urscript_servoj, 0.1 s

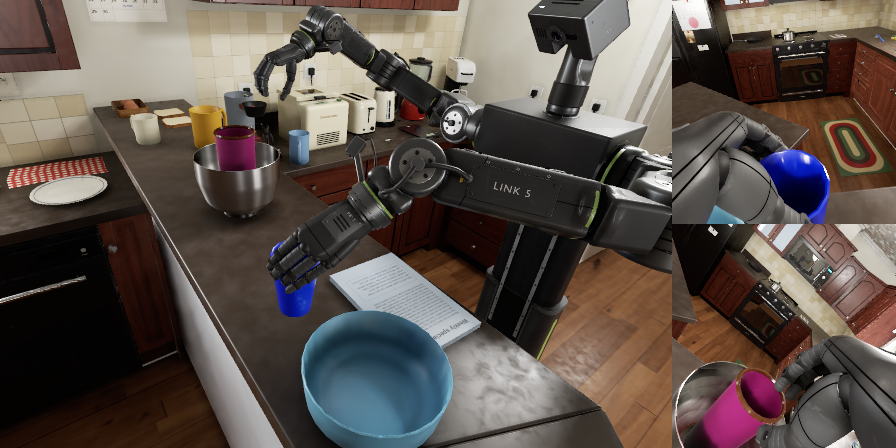R joints 10 103 18 102 94 -62 19, 492 -441 1405, 29 2 -96, 96 -1 29, 32, tips 13 17 104, 17 61 105, 3 61 105, -10 62 102, -23 64 92. L joints 101 21 -92 73 69 -53 88, 692 -2 1295, 17 -55 -82, -96 -26 -3, 63, tips 11 -1 106, 17 -76 106, 3 -76 106, -10 -73 102, -24 -87 86. Torso joints 883. Camera 905 372 1609, -51 -68 -52, -82 58 5
servoj([0.1686, 1.7934, 0.3120, 1.7877, 1.6484, -1.0768, 0.3281]) # right
rq_move(155) # right
set_thumb([0.013, 0.017, 0.104]) # right
set_index([0.017, 0.061, 0.105]) # right
set_middle([0.003, 0.061, 0.105]) # right
set_ring([-0.010, 0.062, 0.102]) # right
set_little([-0.023, 0.064, 0.092]) # right
servoj([1.7636, 0.3656, -1.5975, 1.2718, 1.2105, -0.9228, 1.5386]) # left
rq_move(57) # left
set_thumb([0.011, -0.001, 0.106]) # left
set_index([0.017, -0.076, 0.106]) # left
set_middle([0.003, -0.076, 0.106]) # left
set_ring([-0.010, -0.073, 0.102]) # left
set_little([-0.024, -0.087, 0.086]) # left
set_torso([0.883])

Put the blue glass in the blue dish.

servoj([0.1718, 1.7902, 0.3098, 1.7909, 1.6436, -1.0784, 0.3301]) # right
set_middle([0.004, 0.061, 0.105]) # right
servoj([1.7884, 0.5710, -1.5982, 1.4424, 1.2616, -0.9261, 1.4839]) # left
rq_move(105) # left
set_thumb([0.012, -0.019, 0.107]) # left
set_index([0.017, -0.064, 0.107]) # left
set_middle([0.003, -0.066, 0.104]) # left
set_torso([0.884])
